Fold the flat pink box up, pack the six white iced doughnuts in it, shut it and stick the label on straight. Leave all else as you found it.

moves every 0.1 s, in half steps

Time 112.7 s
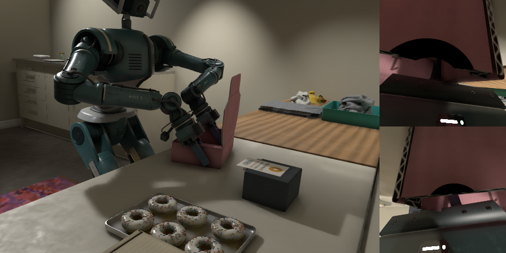C514 R518587477558578477526509596026e413534479 L537587535561577483529499596009e530524611

R496548495486504497500
R498536501495504493500
R500524506507504491500
R501510508514502488500
R501500508514504486500
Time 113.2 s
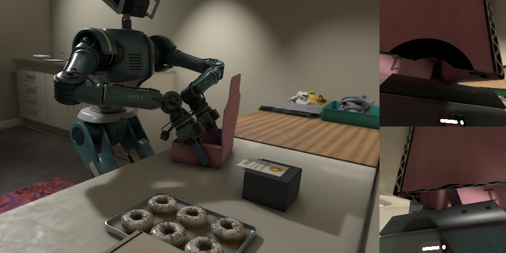C514 R518586477557579478526508596027e413534479 L537587535561577483529498596009e530524611

R500498504506504489500
hold
hold
R500504496
hold
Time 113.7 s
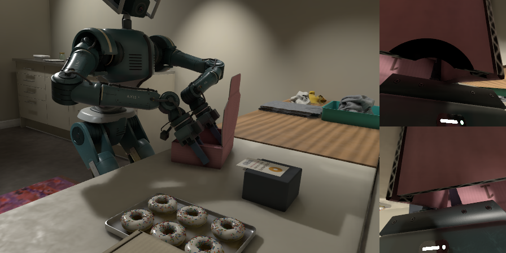C514 R518586478560577480528504596028e411534479 L537587535561577483529498596009e530524611

R500504496499500498493
R496498495501502497500
R492494492500504500493
R495490493502502499500
R498490496501500497493
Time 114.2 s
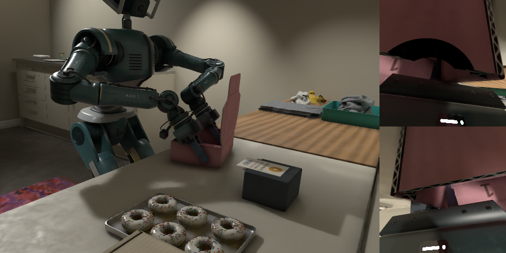C514 R518584478561577480529502596017e410534479 L537587534561577482530499595009e530523611

R498492496
R499494498500500500495
R499494498
R500492500
R500492500502498499497
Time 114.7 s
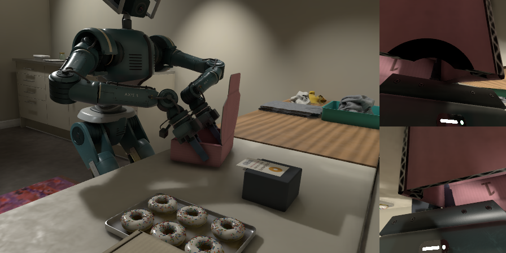C514 R517583477561577479530503596009e409533479 L537587534561577481530500595009e530523612

R501492502502498499500
R501494502502498499497
R499494503
L505510502
hold
hold
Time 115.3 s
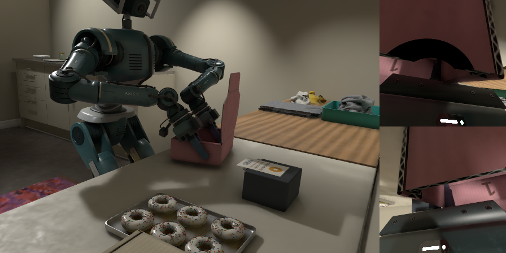C514 R517582477561576478530504595009e410533479 L537586534561576480530501595009e530523612

R499508503
R498518501504498500500
R498526501503500501500
R498530501
R498532501498500501500
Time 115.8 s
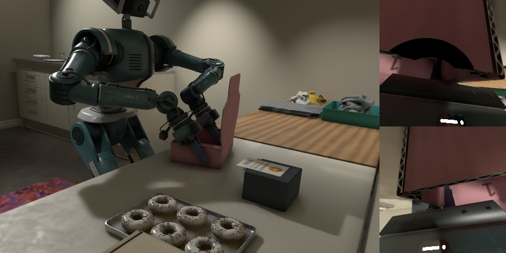C514 R517585477561577480530502595009e410534479 L537587534561577482529499596009e530523611

R497536499e505506502
R497544499494500502500
R497552497
R497556497495502504507
R495558498
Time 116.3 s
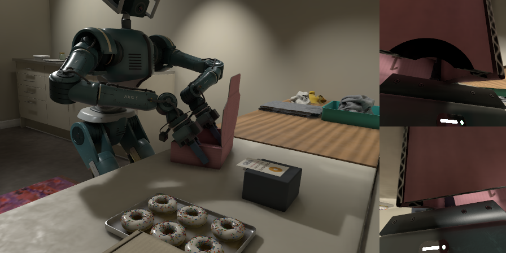C514 R518586477562576479529503596010e410534479 L537587534561577482529499596009e529524611

R495558498
hold
hold
hold
hold
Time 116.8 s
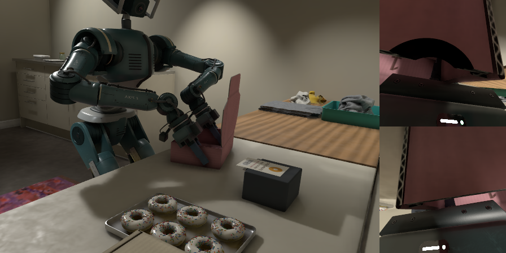C514 R518586477561576479529503596010e410534479 L537587534561577482529499596009e529524611

R497554497493502503510
R496556495489502505511
R496556495487502505500
R498554494486502504506
R498554496487502501500
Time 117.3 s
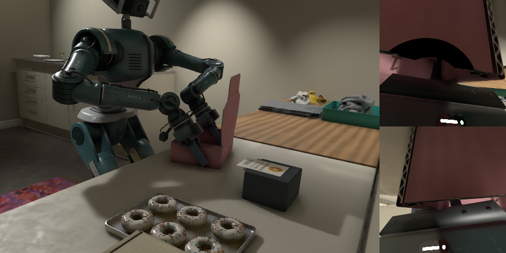C514 R517587476557578474528511595026e412534479 L537587534561577482529499596009e529524611

R499550498488502498500
R501534502498502494500
R502516506508502492500
R503498507511502489500
R505482507511502489500
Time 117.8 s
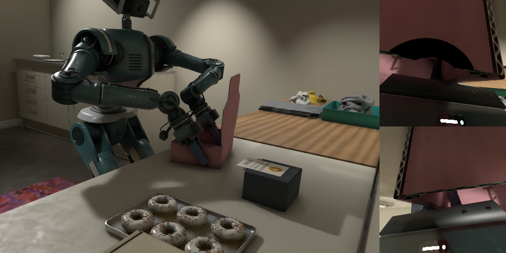C514 R517586477559578478529506596026e411534479 L537587534561577483529499596009e529524611

R502482504
R502492499502502495500
R500502500
hold
R499504498500500500497
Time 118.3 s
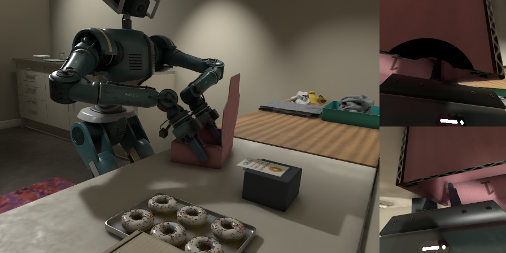C514 R517583477561576479530503595026e410533479 L537587535561577483528499596009e529524611

R501508497 L503506503501500493500
R501514497500498500497 L498506505
R500516500500498500497 L493506505503500492500e494498492
R499514498500498500497 L490506506e494498490
R500508500500498500497 L493506503501502493500e498496496
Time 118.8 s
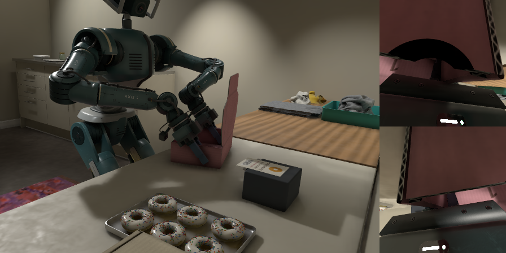C514 R517586477561576479528503596017e409534479 L536587536562577485527497596009e529523610

R499508498501500502497
R499508498500500500497
R501506497500500500497
R501506497500500500497
R501506497499500498497
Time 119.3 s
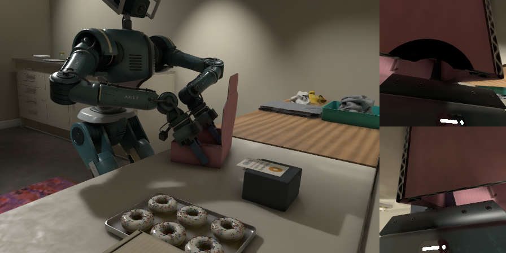C514 R517586477561577480528503596011e410534479 L536587536562577485527497596009e529523610

R500506496497500499497
hold
hold
R519506503498504501497 L520506507501506493500
R539506510498508501500 L547506513501508493500
R555506518497510499500 L568504517500510494500
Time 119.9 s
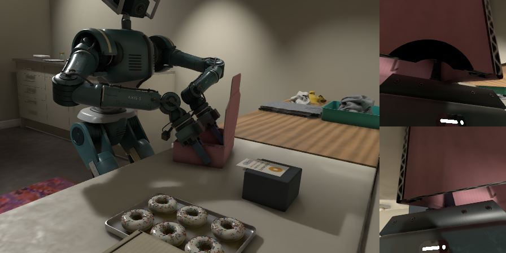C514 R521586479560577480529502596009e413535480 L539587537562577484529497596009e531522612

R558504519497510499500e563512515 L573502519500512494500
R559504521497510499500 L575502518501512493500
R560504518496510500500 L574500517501512491500
R559506521496510500500 L572500517500510494500
R558506519496510500500 L572500517500512494500
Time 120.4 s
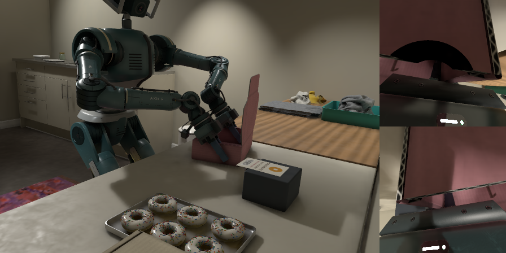C514 R535586485559577476536502593009e429538484 L558587542561577480536497593009e536520623

R556506520496510500500 L570500516500510494500e514488533
R548506517496508500500 L562500513501510493500
R529506507496506502500 L538500508
R513506501 L517500504
hold
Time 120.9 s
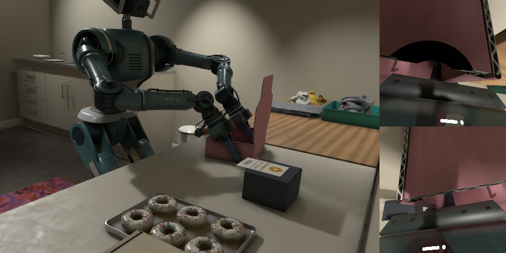C514 R545586489558577473540502592009e439540489 L570587545560577477540496592009e538519628

hold
R500506496496502502504
hold
R500506496496504502516 L502500499500502494504
R501504497
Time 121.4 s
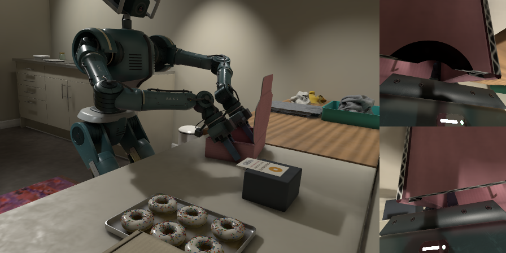C514 R544586489558577473540503592018e439540489 L570586545560576477540496592009e538519628

hold
hold
R502498499500500500503
R502476499
R500446500502500499500 L500504500500502500508
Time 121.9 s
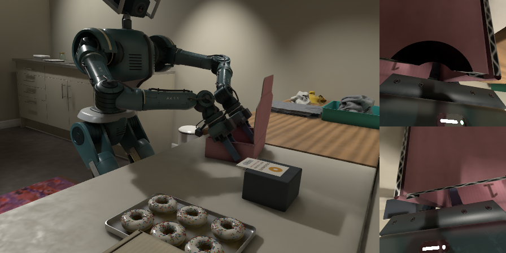C514 R544586489557577472541503591029e439539489 L570586545562575477541495591013e538518628

R492418497506500504500e499456481
R478408488511498511509 L500504500499500498509
R447424461509494511500
R414452434506488510508 L500500500500500500503
R397472415504486509500 L498480501
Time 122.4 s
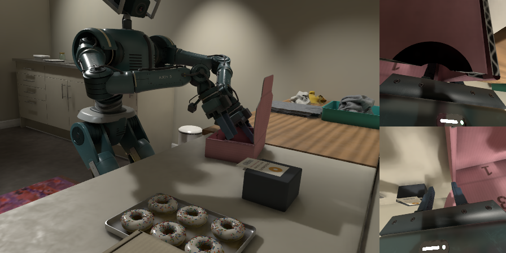C514 R534565481553582479537500593045e431529482 L570586545561575476541495591028e538518628

R396480413502484510510 L498452501498500501500
R396488413502482510500 L496426500499500507500
R396496411503480512513 L496414506498500512500
R397504409501478513500e425476492 L507420536500500511500e510448546
R399510408502476514511e438478496 L521436571500500506500e518454579
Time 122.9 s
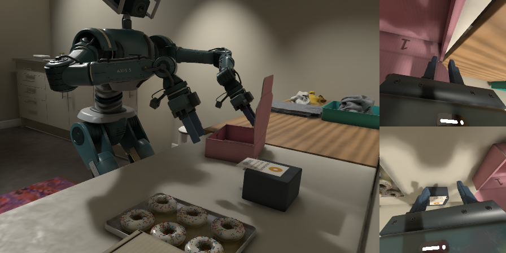C514 R510562460548587488522501597067e407524476 L569570546557578475542498591028e540509634

R398514411502476514500e450482499 L531454600e513468603
R396516411502476514500 L536470611e508484614
R395510414501476513500 L536478613e500486613
R397506420501480513500 L535482609e492492605
R412500435502484510500 L528484588e488494590
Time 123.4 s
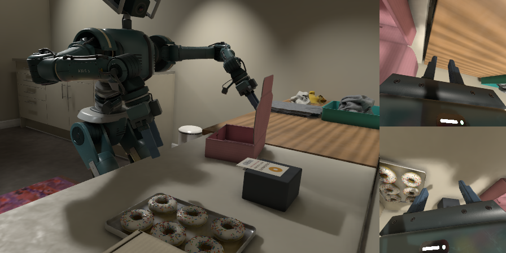C514 R480566434537593500499500600075e397520476 L577560575555580475542499591028e541504662

R436496451500488506500 L521486565e488494564
R464498472 L510494535
hold
hold
hold
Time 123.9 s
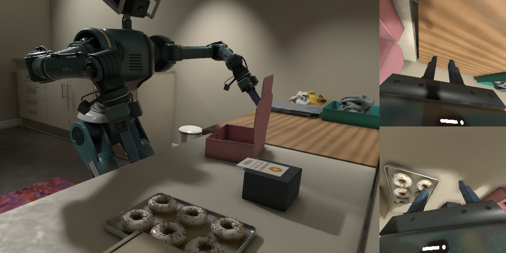C514 R471565428535594502494500600075e396519476 L580558584555580475542499591028e539503671

hold
hold
L501500502
R503500501
hold
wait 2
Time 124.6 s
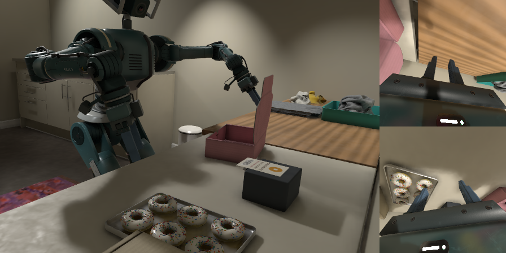C514 R471565428534594502494500600075e396519476 L580558584555580476541499591028e539503671

B501498502
B506493505
B512486510
B518479515
B522473519
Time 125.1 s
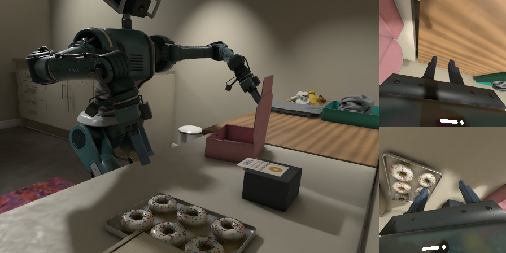C514 R479565421534594503491500600075e400519469 L582558581556580477538499592028e539503668

B526469522
B528467524
B528467524
L500500500 B527469523
B524472520
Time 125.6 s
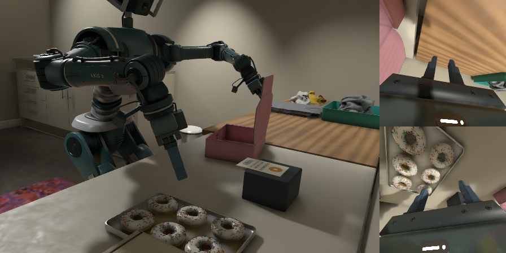C514 R499565405534594506482500598075e416519446 L588558573558580482530499595028e538503655

B520477517
B514483512
B508491507
hold
hold
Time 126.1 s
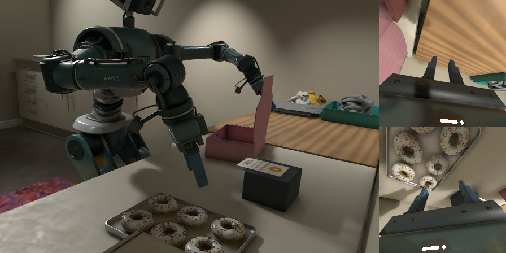C514 R506565399534594507479500598075e425519436 L591558570558580484527499596028e538503650

hold
hold
hold
hold
R500518500
R499538498
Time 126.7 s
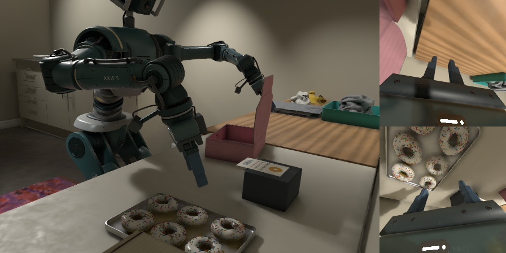C514 R506566399534594507479500598075e424519436 L590558570558580484528499596028e537503650

R499548498
R499542498
R499526498
hold
hold
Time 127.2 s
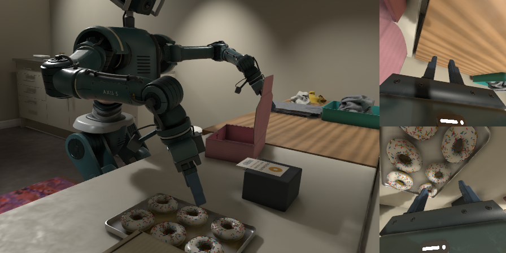C514 R506575399534594507479500598075e425522436 L590558570558580484527499596028e537503650

hold
hold
hold
R498498501
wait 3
R498518494
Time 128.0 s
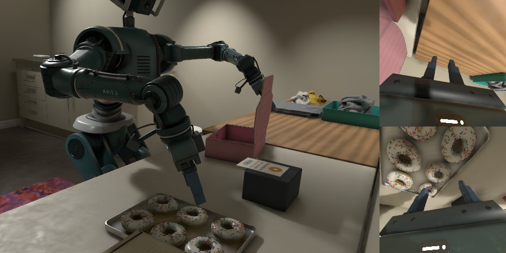C514 R506575399534594507479500598075e424522436 L590558570558580484527499596028e537503650

R497536488
R498544490
R500540494498502501500
R499536498
R499532498500500500495
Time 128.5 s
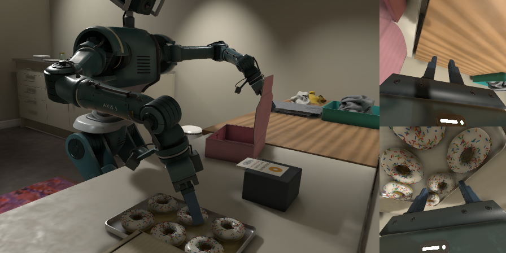C514 R505584397533594507480500598075e426525437 L590558570558580484528499596028e537503650

R500522500
R502512499500500500482
hold
R503500501
hold
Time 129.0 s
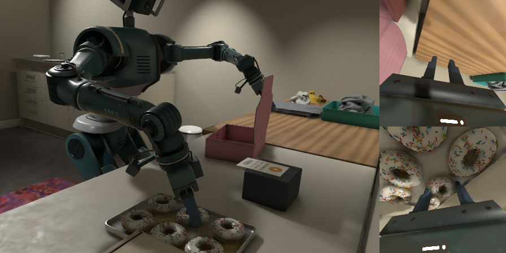C514 R506587397533594507480500598057e427526437 L590558570558580484527499596028e537503650

hold
hold
R500474500
R502446506
R513432536500498500500
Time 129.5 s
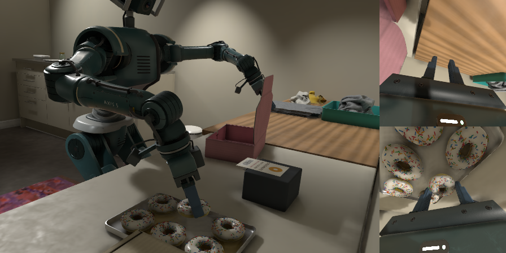C514 R506580398533594507480500598057e426524437 L590558570558580484527499596028e538503650

R526438572
R536450602500496500500
R542462621500494500500e495488498
R543472629503494501500e502490499
R542476632503494501500
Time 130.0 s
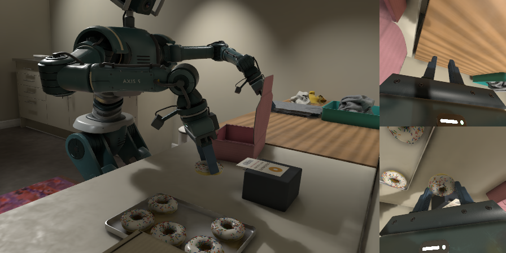C514 R516569427533594508476500597057e423521436 L590558570558580484527499596028e538503650

R542478632502494499500
R542480632500494500500
R542482632500494500500
R545486633
R547490632503496501500e574508512
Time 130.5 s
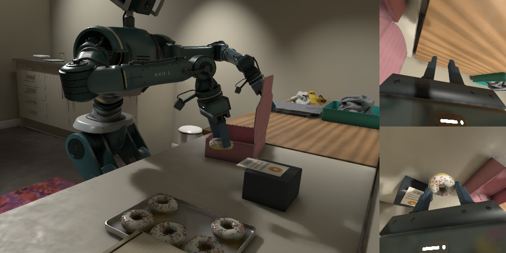C514 R526564458533594509472501596057e435524437 L590558570558580484527499596028e538503650

R548492630503494501500e584510519
R550492629500494500500e592514529
R551496628500494500500e599516539
R555500627e603510548
R559504625500496500500e602508557
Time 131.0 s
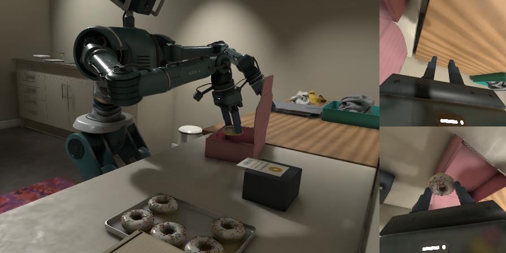C514 R540563496532594511468500595057e459526446 L590558570558580484527499596028e538503650

R563506623500494500500e599506567
R567508619
R572510615502496499500
R572514609501494497500
R562514591
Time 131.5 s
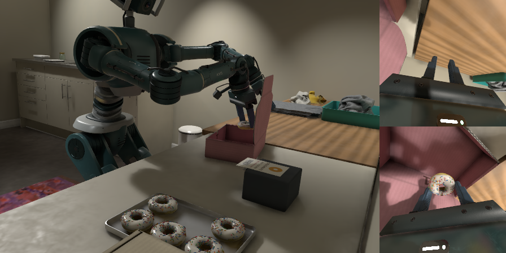C514 R558566527532594513463500593057e484528468 L590558570558580484527499596028e538503650

R547510567
R527506534500498500500
R511502511
hold
hold
hold
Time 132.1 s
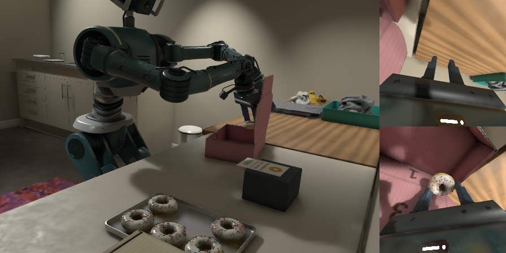C514 R562567534531594513462500593057e490528477 L590558570558580484528499596028e537503650

hold
R499502498
hold
hold
hold
R502526499
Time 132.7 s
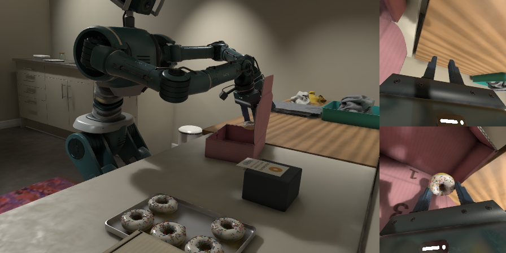C514 R563567533532594513462500593057e490528477 L590558570558580484527499596028e537503650

R502552499
R503566501e492526501
R503562503e495522504
R503552501
R501540502
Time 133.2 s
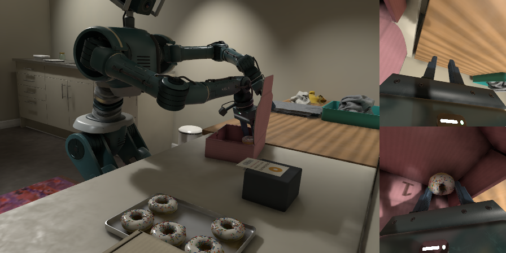C514 R563582534531594513462500593057e488534478 L590558570558580484527499596028e537503650

R502532499
R500530500500500500511
R500520500
hold
hold
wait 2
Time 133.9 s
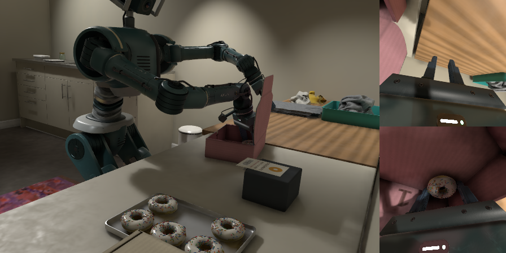C514 R563588534531594513462500593068e488537479 L590558570558580484527499596028e537503650

R500478500
R500452500
R500424500
R495410493500504500500
R475420461499514498500
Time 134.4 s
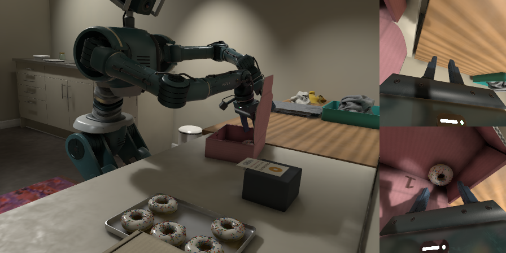C514 R563576534531594513462500593068e489531477 L590558570558580484527499596028e537503650

R450446423498526496500e458476426
R435472391498538496500
R431486377498544496503
R435494371497546497500
R440494367497546497500
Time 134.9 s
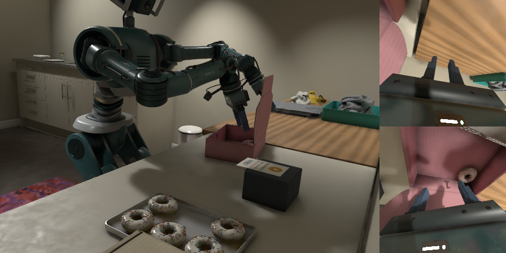C514 R548565506538593500495502600071e473528456 L590558570558580484528499596028e537503650

R447492364498546496500
R455490361498548496500
R460490358497548497500e426484457
R467490358497548497503e431480464
R470492356498550494500e438482472
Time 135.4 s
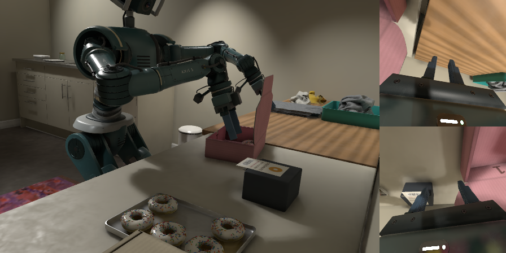C514 R537562469537591481537504593073e452526443 L590558570558580484528499596028e537503650

R475496357498550494500
R477498356496548495500
R477502356496548495500
R477510356496548495500
R477514358496548495500
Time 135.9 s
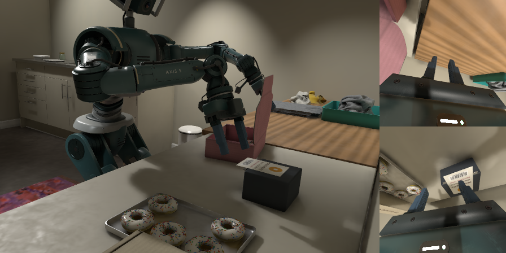C514 R531562435530589466571503570074e441524439 L590558570558580484528499596028e537503650

R476522360498546496500e495494498
R474526361498546494500
R473532364496544495500
R473538373496542495500
R475536393497534497500
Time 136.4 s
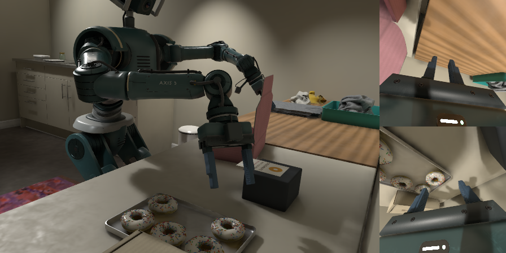C514 R525569398516588454594501535074e443525439 L590558570558580484527499596028e537503650

R480528422497526497500
R491516458
R499506487499504498500
R503500501
hold
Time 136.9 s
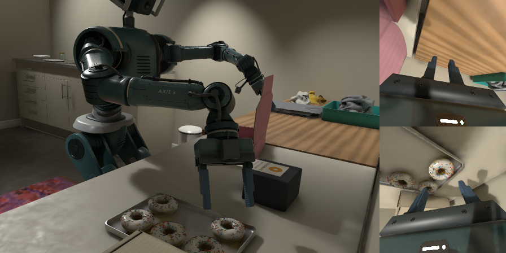C514 R521574384510587451598500520074e446526440 L590558570558580484527499596028e537503650

hold
hold
hold
R503500501
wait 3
R501518502
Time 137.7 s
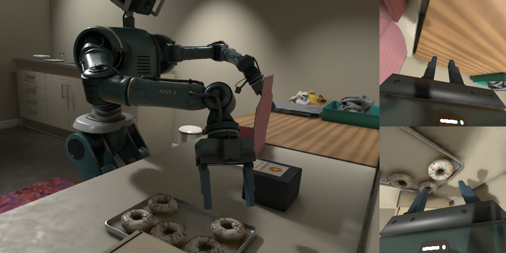C514 R522574384510587451598500520074e447526441 L590558570558580484528499596028e537503650

R500536504
R500544504
R501540502
R500536500
R500532500500500500496
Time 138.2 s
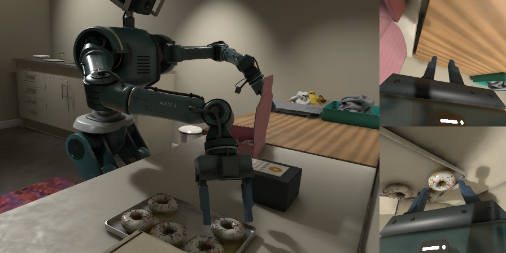C514 R522584385510587451598500520074e447530442 L590558570558580484527499596028e537503650

R500520500
R500512500500500500487
R499504498
hold
R501500497
